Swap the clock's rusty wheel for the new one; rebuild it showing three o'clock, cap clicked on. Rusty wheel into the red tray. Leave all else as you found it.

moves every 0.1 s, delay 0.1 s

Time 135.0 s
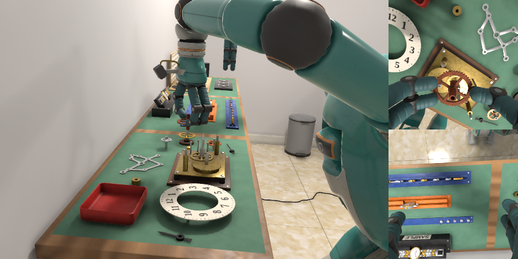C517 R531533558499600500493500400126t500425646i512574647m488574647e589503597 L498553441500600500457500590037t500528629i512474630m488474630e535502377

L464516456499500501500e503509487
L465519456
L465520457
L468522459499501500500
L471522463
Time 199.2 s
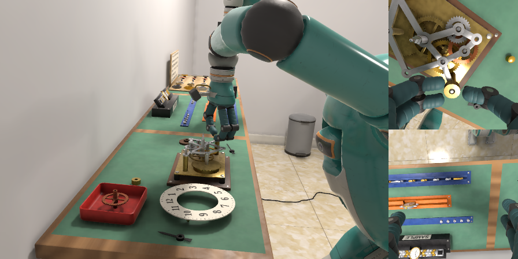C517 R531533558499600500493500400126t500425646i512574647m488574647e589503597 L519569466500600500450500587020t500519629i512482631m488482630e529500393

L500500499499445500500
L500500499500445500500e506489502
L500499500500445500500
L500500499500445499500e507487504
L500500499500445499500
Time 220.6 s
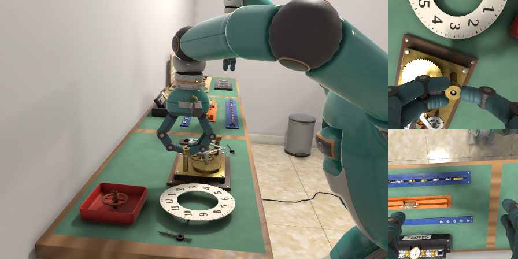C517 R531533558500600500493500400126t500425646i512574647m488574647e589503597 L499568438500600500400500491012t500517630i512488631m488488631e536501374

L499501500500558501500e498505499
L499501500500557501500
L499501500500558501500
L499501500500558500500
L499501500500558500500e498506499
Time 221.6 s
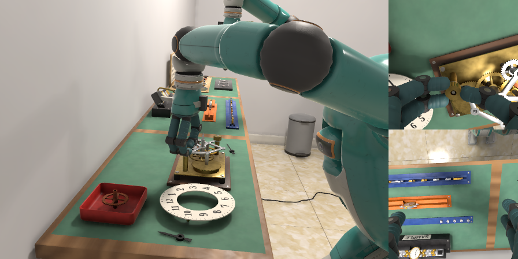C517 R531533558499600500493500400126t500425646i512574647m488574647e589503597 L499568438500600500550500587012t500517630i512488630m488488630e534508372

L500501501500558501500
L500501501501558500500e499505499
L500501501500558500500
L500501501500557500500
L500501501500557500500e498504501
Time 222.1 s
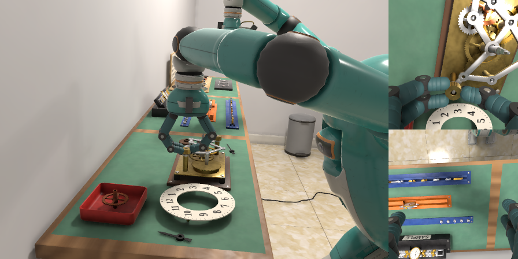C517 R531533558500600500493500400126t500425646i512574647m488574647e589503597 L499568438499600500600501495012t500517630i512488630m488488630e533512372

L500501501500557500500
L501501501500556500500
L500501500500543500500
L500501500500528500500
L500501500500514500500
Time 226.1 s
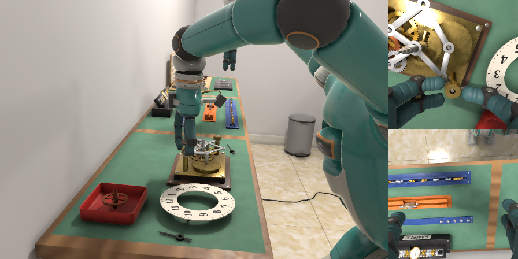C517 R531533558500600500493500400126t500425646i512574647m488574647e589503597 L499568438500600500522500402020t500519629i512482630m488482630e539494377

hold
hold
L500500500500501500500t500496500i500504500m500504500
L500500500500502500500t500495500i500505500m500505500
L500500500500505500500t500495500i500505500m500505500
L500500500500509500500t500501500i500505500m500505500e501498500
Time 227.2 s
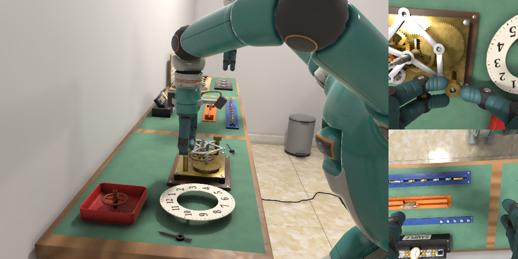C517 R531533558500600500493500400126t500425646i512574647m488574647e589503597 L499568438500600500483500401012t500516629i512486631m488488630e538495376

L499500500500556501500t500497498i500504498m500502499
L499500500500557500500t500496498
L499500500500557500500i500505497m500503498
L499500500500557501500
L499500500500556501500e498506498
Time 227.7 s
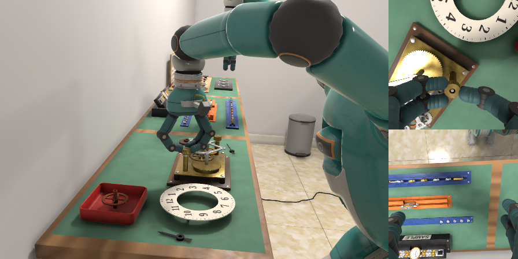C517 R531533558499600500493500400126t500425646i512574647m488574647e589503597 L499568438500600500406500467012t500515629i512486631m488487630e536500375

L500500500500556500500
L500500501500556500500t500497499
L499500501500557501500e498506499
L499500500500557501500
L500500500500557500500
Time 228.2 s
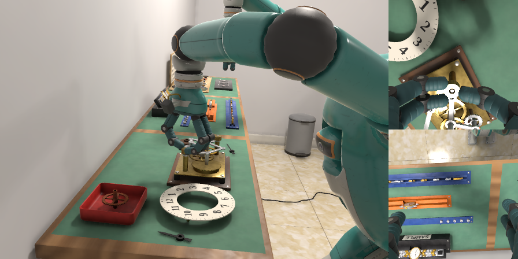C517 R531533558500600500493500400126t500425646i512574647m488574647e589503597 L499568439500600500426500567012t500515629i512486631m488487630e535504374

L500500500500557500500e498507498
L500500500501557500500
L500500501501557501500e499505498
L500500501500556501500
L500500501500557500500
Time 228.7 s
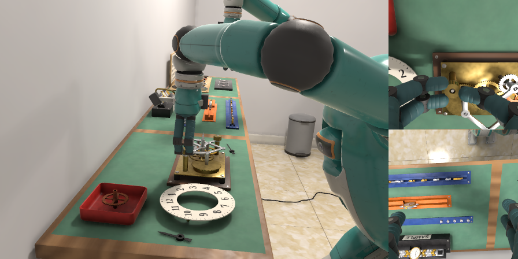C517 R531533558499600500493500400126t500425646i512574647m488574647e589503597 L500568438500600500524500597011t500515629i512486631m488487630e534508372

L500500500500557500500e498505500
L500500500500556500500
L500500501500557500500
L500501501501557500500e499505499
L500501500501557500500
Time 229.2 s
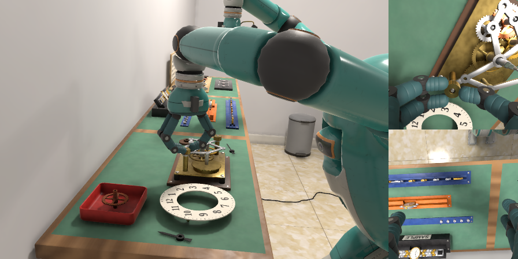C517 R531533558499600500493500400126t500425646i512574647m488574647e589503597 L500568438500600499597500525011t500515629i512486630m488487630e533512372

L500500500500557501500
L500500500500556501500
L500501500500554500500e499503500
L500500500500542500500
L500500500500528500500
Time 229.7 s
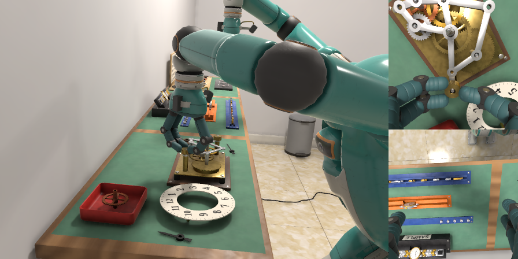C517 R531533558499600500493500400126t500425646i512574647m488574647e589503597 L499568438500600500569500428011t500515629i512486630m488487630e532514371

L500500500500514500500
Lt500499500i500504498m500502499
L501500500500501500500
hold
Lt500498499
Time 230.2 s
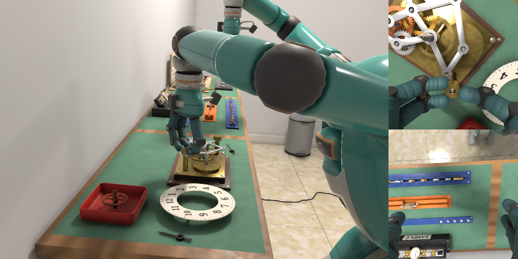C517 R531533558500600500493500400126t500425646i512574647m488574647e589503597 L499568438500600500548500412012t500516629i512486630m488487630e532515371

L501500500500499500500i500503498
L501500500500498500500t500499500i500501500m500501500
L501500500500494500500t500501500i500499500m500499500
L501501500500484500500t500503500i500498500m500498500
L500501501500473500500t500504500i500496500m500497500
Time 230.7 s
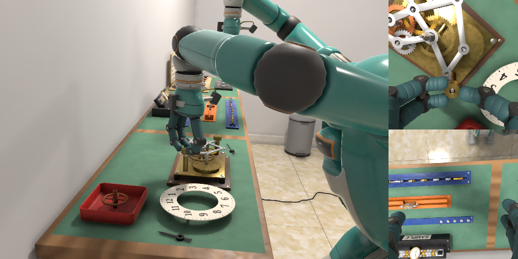C517 R531533558500600500493500400126t500425646i512574647m488574647e589503597 L499568438500600500552500414012t500516629i512486631m488487630e532515371

L500500501500459500500i500497500
L500500501500448500500t500501500m500497500e502492501
L500500500500444499500i500499500
L500499500500443499500
L500500501500442499500e501494502
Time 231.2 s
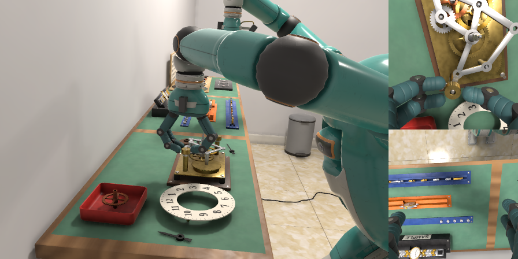C517 R531533558499600500493500400126t500425646i512574647m488574647e589503597 L500568438500600500597500477020t500519629i512483631m488483630e533513371

L500500501500443500500
L500500501500444500500
L500500500500443500500e502492502
L499500500500442499500
L499499500500443499500
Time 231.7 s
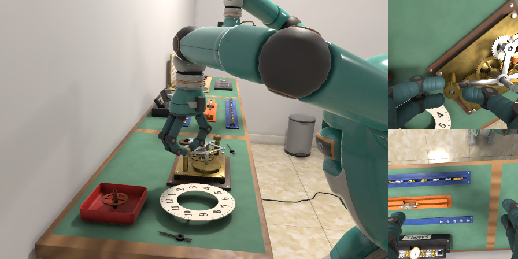C517 R531533558500600500493500400126t500425646i512574647m488574647e589503597 L500568439500600500565500576020t500519629i512482631m488482630e534509372

L499500500500443500500e501493503
L499500500500443500500
L500500501500443499500
L500501500500443499500e502492503
L499500499500443500500
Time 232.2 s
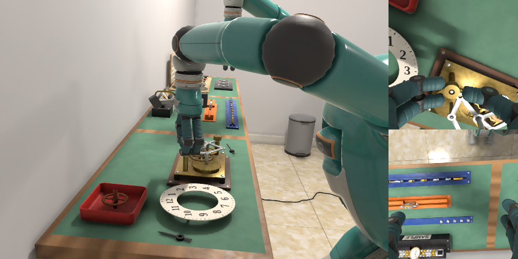C517 R531533558499600500493500400126t500425646i512574647m488574647e589503597 L499568439500600500463500593020t500519629i512482631m488482630e534506373

L499499499500443500500
L500499499500443499500
L500500500500443499500e502491504
L499500500500443500500
L500500499500443500500
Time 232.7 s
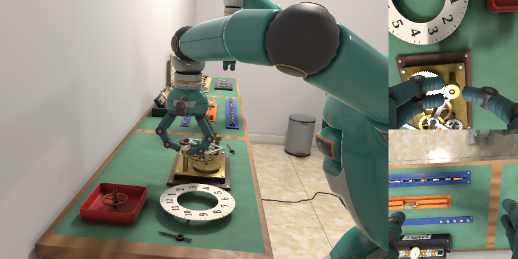C517 R531533558499600500493500400126t500425646i512574647m488574647e589503597 L499568438500600500401500512020t500519629i512482631m488482630e536502374

L501500499500443499500e503491503
L500500499500443499500
L500500500500444500500
L501500500500443500500
L501499500500443499500e504489505
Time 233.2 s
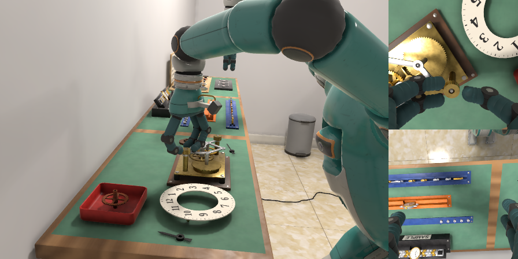C517 R531533558500600500493500400126t500425646i512574647m488574647e589503597 L499568438500600500443500418020t500519629i512482631m488482630e537497375

L500500500500445499500
L500500500500457500500
L500500500500472500500
L501500500500486500500
hold
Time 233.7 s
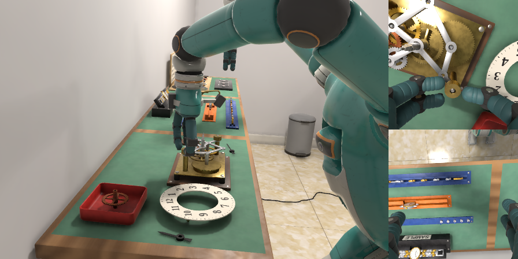C517 R531533558500600500493500400126t500425646i512574647m488574647e589503597 L499568438500600500526500403020t500519629i512482631m488482630e539493377

hold
hold
L500500500500501500500t500495500i500505500m500505500
L500500500500502500500
L500500500500505500500t500495500i500505500
L500500500500510500500t500502500i500505500m500505500
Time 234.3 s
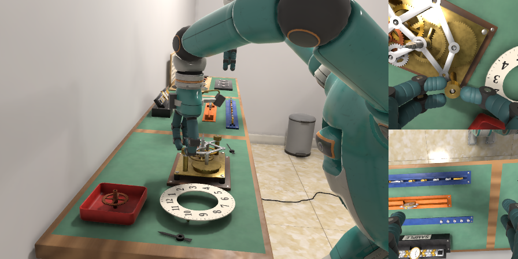C517 R531533558500600500493500400126t500425646i512574647m488574647e589503597 L499568438500600500528500404014t500516629i512485631m488485630e539493377

L499500500500518500500t500502500i500500499m500502500
L499501500500528500500t500499499i500502499
L499501499500541500500t500495498i500503498m500501499
L500500500500551500500t500494497i500504498m500502498e498506498
L500500500500556501500
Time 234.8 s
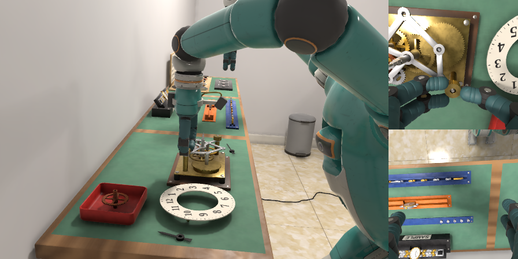C517 R531533558500600500493500400126t500425646i512574647m488574647e589503597 L499568438500600500483500401012t500516629i512486631m488488631e538496376

L499500500500557501500t500495498i500506497m500503498
L499500500500557500500
L499500500500557500500e497507498
L499500500500556501500
L500500500500557501500
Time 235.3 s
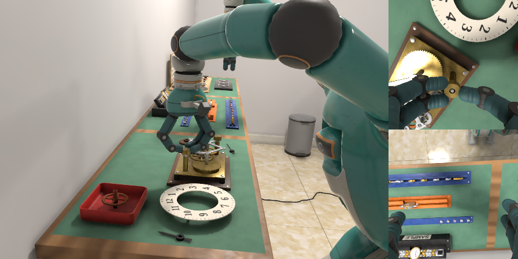C517 R531533558499600500493500400126t500425646i512574647m488574647e589503597 L499568438501600500406501467011t500515629i512486631m488488630e536500375

L500501500500557501500e498506498
L500501500500557501500
L499500500500556500500
L499501500500556500500
L499501500500557501500e499505498
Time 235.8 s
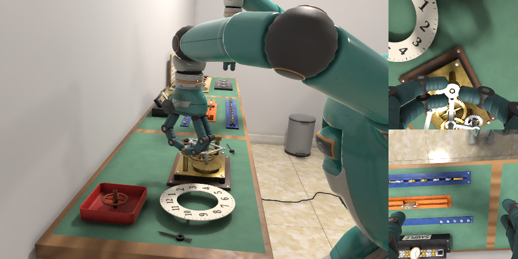C517 R531533558499600500493500400126t500425646i512574647m488574647e589503597 L499568439500600500426500567011t500515629i512486631m488487630e535504374

L500500500501556501500
L500500500500556500500
L500501500500557500500
L500501501500557500500e499505498
L500501500501557500500
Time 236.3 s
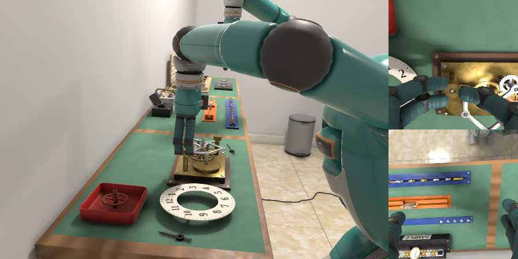C517 R531533558499600500493500400126t500425646i512574647m488574647e589503597 L500568438500600500524500597011t500515629i512486631m488487630e534508372

L500500500501556500500
L500500500500556501500e499506498
L500501501500557501500
L500500501500557500500e498504501
L500500500500557500500
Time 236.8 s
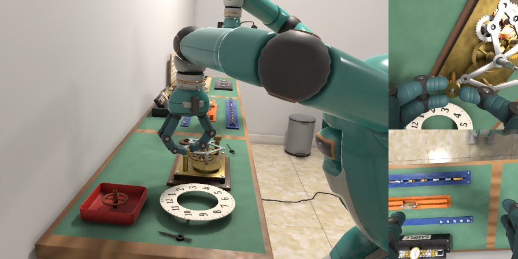C517 R531533558500600500493500400126t500425646i512574647m488574647e589503597 L500568438499600500597501525011t500515629i512486631m488487630e533512371

L500501501500557500500
L500501501500557500500e498506500
L500500500500554500500
L500500500500542500500
L500501501500528500500
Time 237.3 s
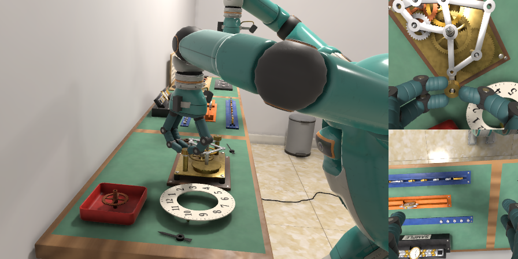C517 R531533558499600500493500400126t500425646i512574647m488574647e589503597 L499568438500600500570500428011t500515629i512486631m488487630e532515371

L500500501500514500500
hold
hold
L501500500500498500500t500497499i500505497
L501500500500495500500t500499499i500502499m500501499
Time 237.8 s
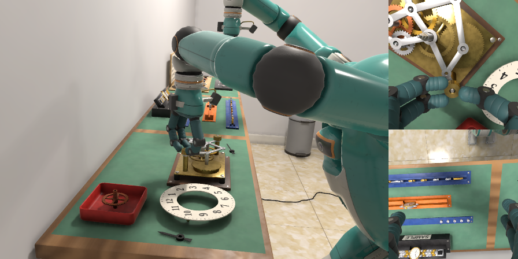C517 R531533558500600500493500400126t500425646i512574647m488574647e589503597 L499568438500600500548500413011t500515629i512486631m488488630e532516371

L501500501500484500500t500501500i500499500m500499500e501495501
L501500501500472500500t500502500i500498500m500498500
L501500500500459500500t500503500i500496500m500497500
L500501500500448500500t500503500i500496500m500497500
L500501501500444499500t500502500e501493502
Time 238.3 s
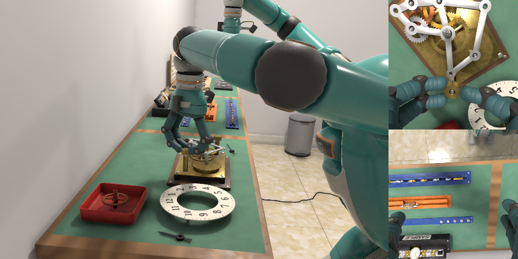C517 R531533558500600500493500400126t500425646i512574647m488574647e589503597 L500568438500600500580500439016t500517629i512484631m488485630e532514371

L500500501500444499500m500498500
L500499501500443500500
L500500500500443500500e502493501
L499500500500443500500
L499500500500443499500
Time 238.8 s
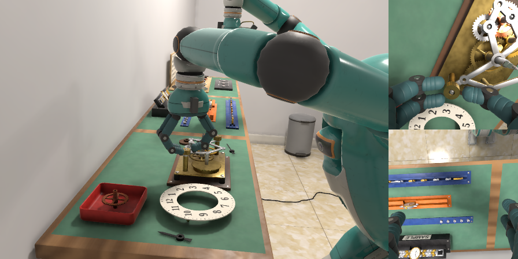C517 R531533558500600500493500400126t500425646i512574647m488574647e589503597 L500568438500600500591500541020t500519629i512482631m488483630e533511372

L499500501500443499500e501493503
L500500501500443500500
L500499500500443500500
L499500500500443499500e502493502
L499500500500443499500
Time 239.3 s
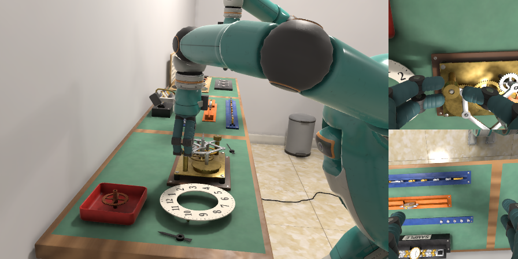C517 R531533558500600500493500400126t500425646i512574647m488574647e589503597 L499568439500600500506500600020t500519629i512482631m488482630e534508373

L499500500500443500500
L499500499500443500500e502492502
L499500499500443499500
L500500500500443499500
L500500500500443499500e503491503
